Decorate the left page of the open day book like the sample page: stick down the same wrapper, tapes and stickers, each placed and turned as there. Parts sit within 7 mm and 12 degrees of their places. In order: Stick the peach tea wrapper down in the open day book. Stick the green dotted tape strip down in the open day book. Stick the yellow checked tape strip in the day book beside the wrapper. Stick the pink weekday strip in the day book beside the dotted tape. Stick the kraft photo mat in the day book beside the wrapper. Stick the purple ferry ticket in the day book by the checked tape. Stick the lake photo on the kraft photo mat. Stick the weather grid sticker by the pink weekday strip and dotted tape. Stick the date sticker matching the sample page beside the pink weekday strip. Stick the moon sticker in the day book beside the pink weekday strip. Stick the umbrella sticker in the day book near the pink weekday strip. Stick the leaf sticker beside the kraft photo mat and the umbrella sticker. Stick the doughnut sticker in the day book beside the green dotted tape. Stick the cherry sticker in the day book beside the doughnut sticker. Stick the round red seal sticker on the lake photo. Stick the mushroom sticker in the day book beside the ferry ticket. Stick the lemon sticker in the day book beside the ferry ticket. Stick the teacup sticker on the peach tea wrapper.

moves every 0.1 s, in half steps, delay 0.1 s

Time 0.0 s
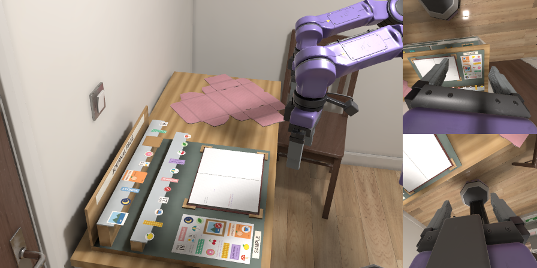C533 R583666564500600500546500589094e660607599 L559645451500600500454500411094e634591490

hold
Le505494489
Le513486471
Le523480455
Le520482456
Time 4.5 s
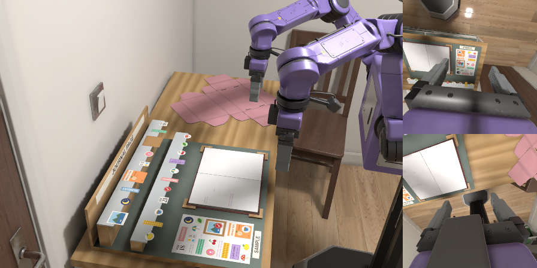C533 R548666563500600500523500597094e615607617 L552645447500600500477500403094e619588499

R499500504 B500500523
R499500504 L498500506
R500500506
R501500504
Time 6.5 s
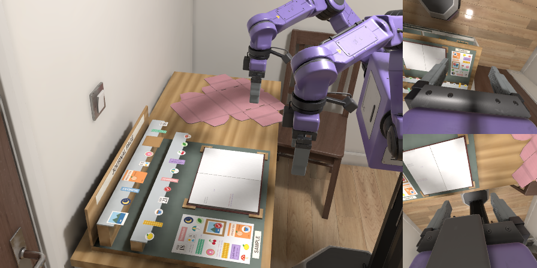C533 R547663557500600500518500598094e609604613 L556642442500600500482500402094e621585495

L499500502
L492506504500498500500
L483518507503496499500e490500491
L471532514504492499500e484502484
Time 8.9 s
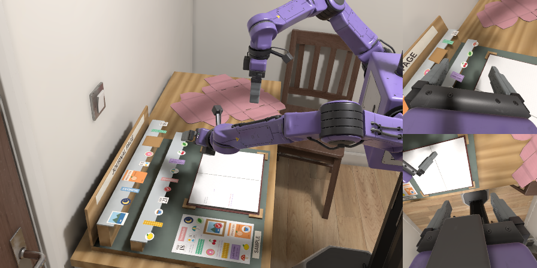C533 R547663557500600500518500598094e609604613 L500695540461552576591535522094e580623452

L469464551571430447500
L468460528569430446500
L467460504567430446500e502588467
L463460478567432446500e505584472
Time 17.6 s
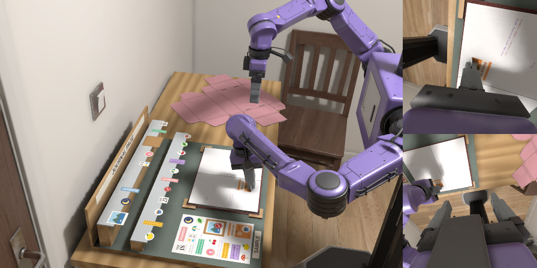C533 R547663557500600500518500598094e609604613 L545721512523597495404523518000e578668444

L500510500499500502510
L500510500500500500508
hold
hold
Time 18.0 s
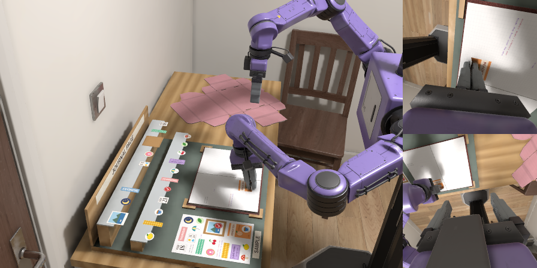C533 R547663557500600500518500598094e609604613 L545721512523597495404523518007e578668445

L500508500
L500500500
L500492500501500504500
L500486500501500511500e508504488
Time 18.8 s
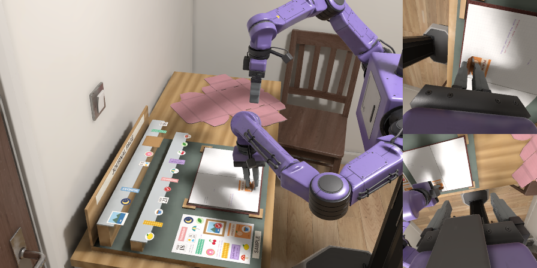C533 R547663557500600500518500598094e609604613 L545719512515599496403515518016e580669442

L533514494501500509500
L524514497
L511512499
L502510501
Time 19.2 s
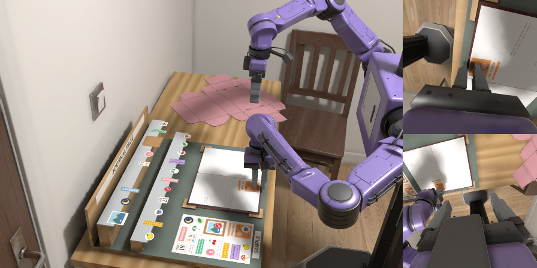C533 R547663557500600500518500598094e609604613 L551720511507600498402507518016e584671437

L500512500
hold
hold
hold
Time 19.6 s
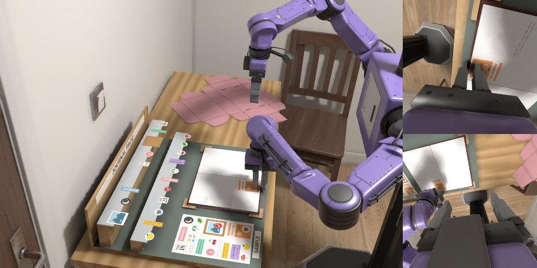C533 R547663557500600500518500598094e609604613 L551721511507600498402507518016e584671437

hold
L500496500
L502488501
hold
L500496500
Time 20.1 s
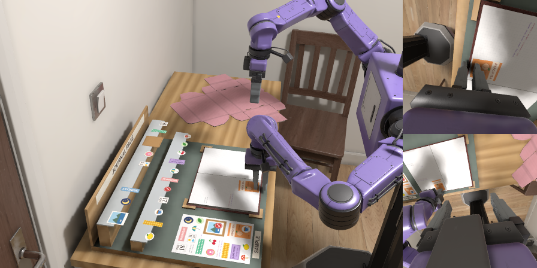C533 R547663557500600500518500598094e609604613 L551721511507600498402507518016e584671437

L500504500
L500508500
L500510500
L500512500
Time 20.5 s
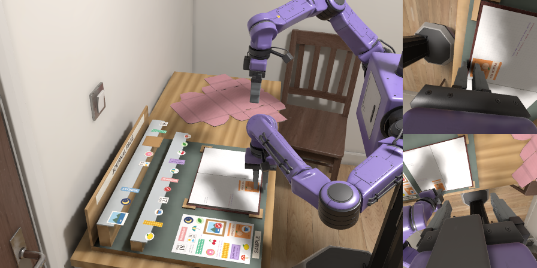C533 R547663557500600500518500598094e609604613 L551721511507600498402507518016e584671437

hold
hold
L500496500
L497488501
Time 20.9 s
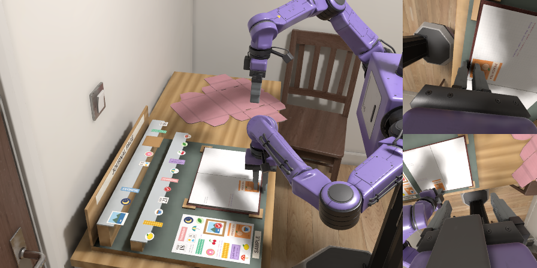C533 R547663557500600500518500598094e609604613 L551721511506600498402507518017e584671437

L480488504
L464494508
L467504506
L482508503
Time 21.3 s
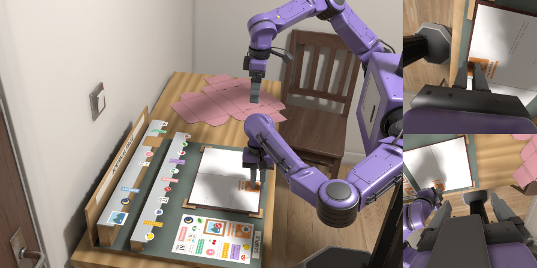C533 R547663557500600500518500598094e609604613 L548720512507600498402507518016e583670438

L496512501
L501512498
hold
hold
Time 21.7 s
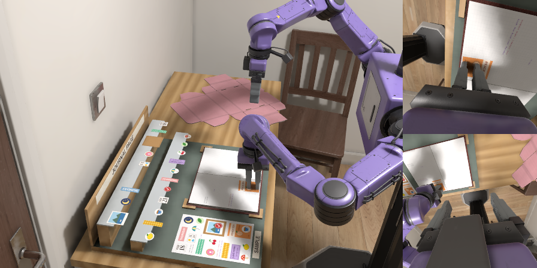C533 R547663557500600500518500598094e609604613 L546721512507600498402507518016e582671439

L500496500
L498488499
L480488502
L467496506
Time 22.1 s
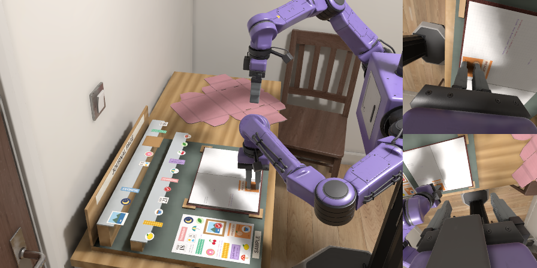C533 R547663557500600500518500598094e609604613 L546721512507600498402507518016e582670439

L469504507
L482508505
L496510501
L500512500
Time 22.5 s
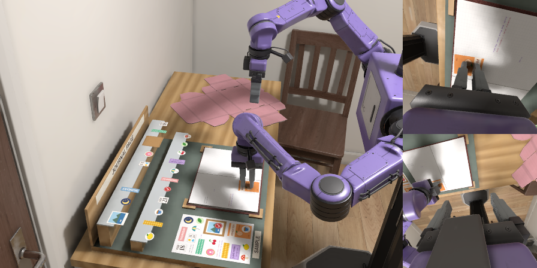C533 R547663557500600500518500598094e609604613 L541721513507600498402508518016e580670442

hold
hold
L502496501
L502486501
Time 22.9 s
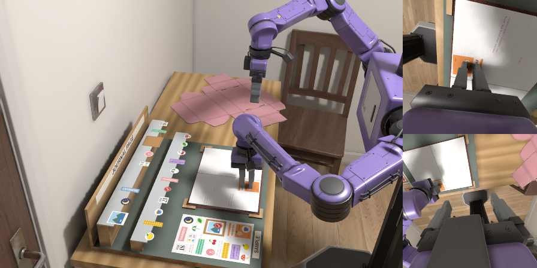C533 R547663557500600500518500598094e609604613 L541721513506600498402507518016e580670442

L502484501
hold
hold
hold
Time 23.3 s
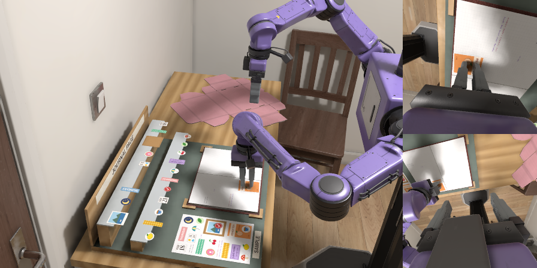C533 R547663557500600500518500598094e609604613 L541720513507600498402507518016e580669442

hold
R504500508 L486468512503500511510
R508498515 L468438530504500526500
R516496528 L438418558508500547500
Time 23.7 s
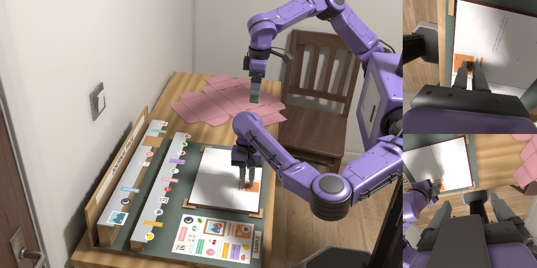C533 R547663557500600500518500598094e610604613 L540719513506600498402506518026e580669442

R522494538 L416426581511500560500e477498539
R526494546 L394442597513500567500e472506556
R526496550 L384454604513500571500e474518563
R529494553 L379468605515500572500
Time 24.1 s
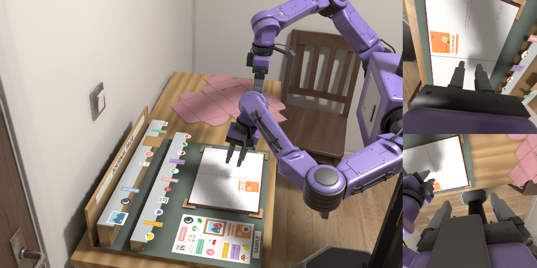C533 R550662563500600500518500598094e613603619 L527705525474596504405473518026e576667448

R529494553 L377476604515502574500
R528494551 L376486602515502574500
R526494546 L374492601513502573500
R518496535 L374504595513500571500
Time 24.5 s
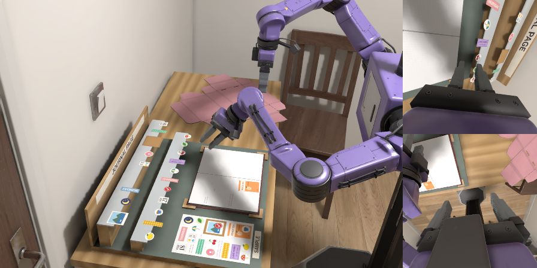C533 R555661573500600500518500598094e618601628 L505700544435575511426434514026e572671461

R513496525 L375510587512500569500
L393520567509502551500
R505500506 L414524547507502531500
R502500501 L433522525
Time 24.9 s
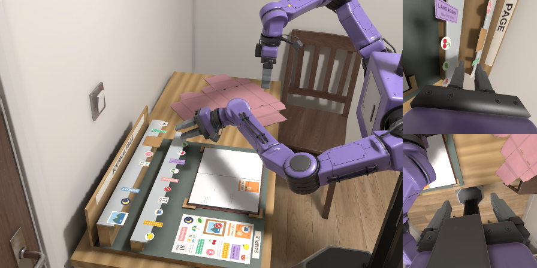C533 R558660578500600500518500598094e622601633 L483701560411544515457410509026e571679477

L445518514
L458508508
L469502505
L483498501
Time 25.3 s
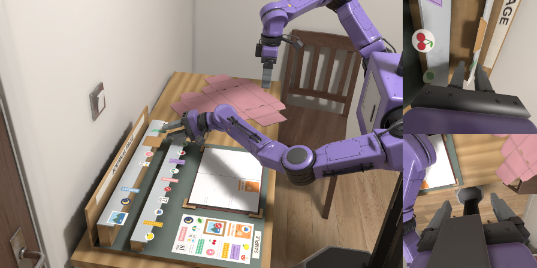C533 R558660578500600500518500598094e622601633 L472704563409538516463408507026e572680487

L494500500
hold
hold
L500500500500500500474
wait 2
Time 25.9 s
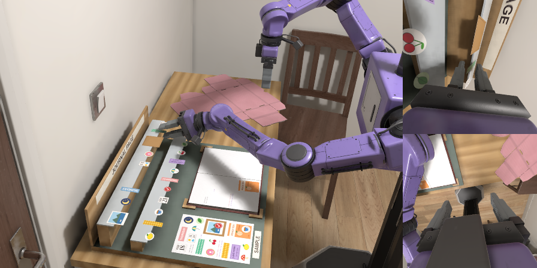C533 R558660578500600500518500598094e622601633 L470704564409538517463408507026e572679489

hold
hold
hold
hold
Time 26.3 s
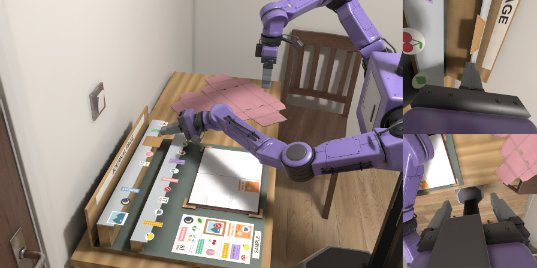C533 R558660578500600500518500598094e622601633 L469704564409538517463407507000e572679489

L498494499
L494484500
L489472501
L488466498
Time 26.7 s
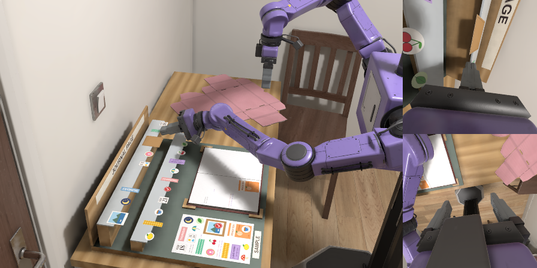C533 R558660578500600500518500598094e622601633 L469703564409538517463408507000e572678489

L506460481499504497500
L526458458499512496500
L547466431497532489500
L558480413495550482500
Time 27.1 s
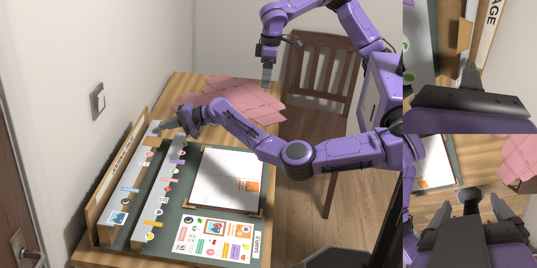C533 R558661578500600500518500598094e622601633 L470696561410539519462408509000e570676484

L565492405490564478500
L569502406488568477500e536476350
L570506409486570479500e542472373
L570510409485570481500
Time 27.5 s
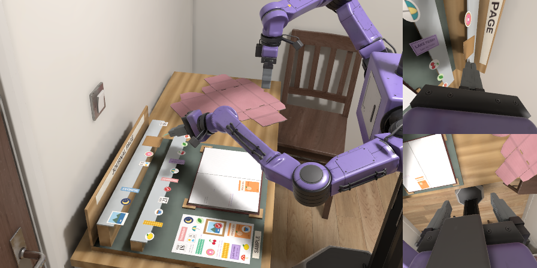C533 R558660578500600500518500598094e622601633 L480694545426551544457414527000e574673456

L568512408483570482500
L567516408482570484500
L566520410479570485500
L568522410479572487500
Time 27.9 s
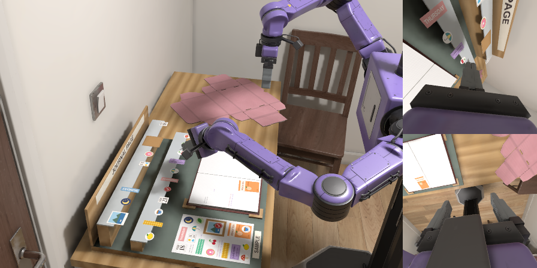C533 R558660578500600500518500598094e622601633 L493697529455564563465423553000e581668440

L569526413476572488500
L567530412475570492500
L565540413475570494500
L561546418476566497500
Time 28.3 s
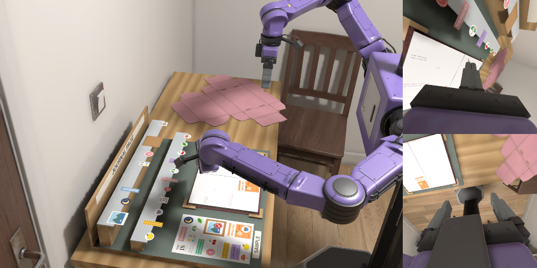C533 R558660578500600500518500598094e622601633 L505701513488575566487433573000e584664435

L547550437482552498500
L530546457488534498500
L515530479
L507514492
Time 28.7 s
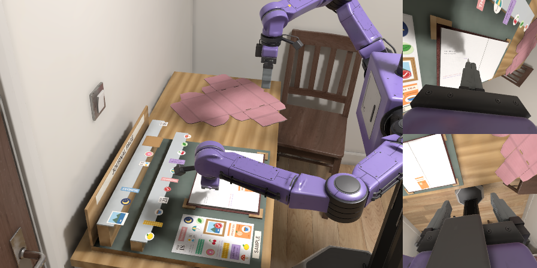C533 R558660578500600500518500598094e622601633 L513709501509582557513442581000e584663434

hold
hold
hold
L501510498
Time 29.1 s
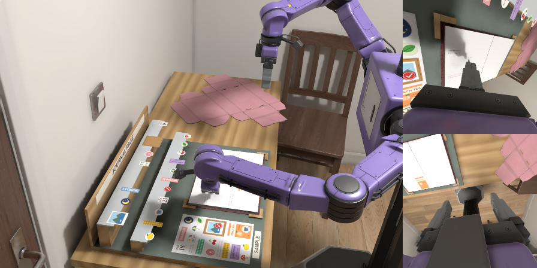C533 R558660578500600500518500598094e622601633 L514711500511582556514443581000e584663434

L499518496
L499522489
L497520484497500501500
L496520480489500503500
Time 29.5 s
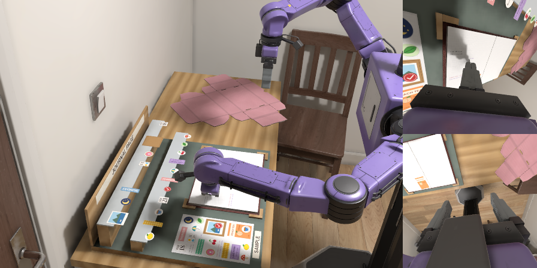C533 R558660578500600500518500598094e622601633 L514713500511582556514443581000e584664434

L497520482475500505500
L498520487455500509500e485488514
L498520493442500511500
L499518496433500513500
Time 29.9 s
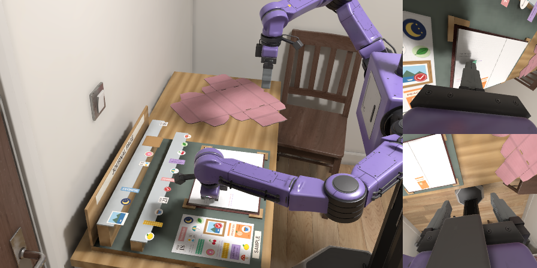C533 R558660578500600500518500598094e622601633 L514717496509589545516454588000e584663434

L499514497431500512500
L500512500431500514500
L499510502433502513500
L500508500446500511500
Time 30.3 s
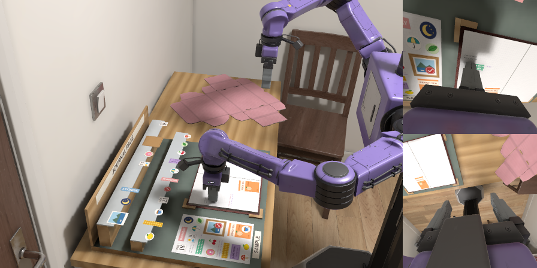C533 R558660578500600500518500598094e622601633 L513720495502600505518495598000e578658441

L500506500462500507500
L500506500480500504500
L502506501
hold
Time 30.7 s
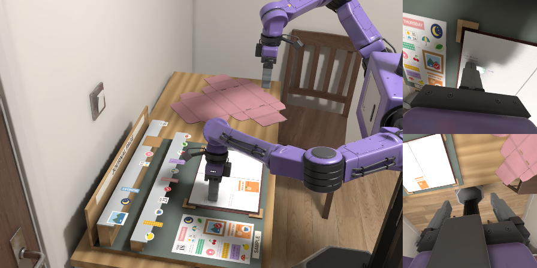C533 R558660578500600500518500598094e622601633 L513721496496597478518523596000e574654449

L502506501501500498510
L502506501501500498508
hold
hold
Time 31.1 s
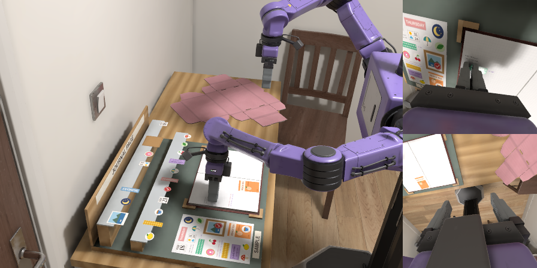C533 R559660578500600500518500598094e622601633 L513721496496597477518524596006e574654449

L501506498
L501498498
L500492500503500499500
L501484498511500497500
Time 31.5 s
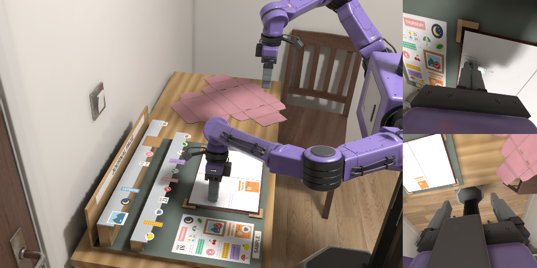C533 R558660578500600500518500598094e622601633 L513721496496597477518524596006e574654449

L499482496518500497510
L498488485522500496500
L497498476522500496500
L495506469518500497500
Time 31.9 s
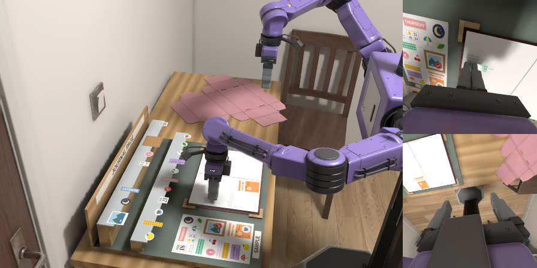C533 R558660578500600500518500598094e622601633 L513719495498599485518515597006e575653446

L495514469
L496514480
L499512491
L501510498
